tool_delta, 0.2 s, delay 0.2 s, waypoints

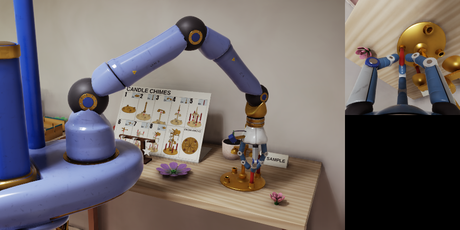R 281 512 1194, 1 100 0, 9 0 100, 17, tips 0 -17 146, 14 7 146, -14 8 146. Base. Camera 598, 0 27 96, 100 -1 0

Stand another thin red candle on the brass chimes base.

R506500474500500500509t500496501i504504501m496503501 B500500500
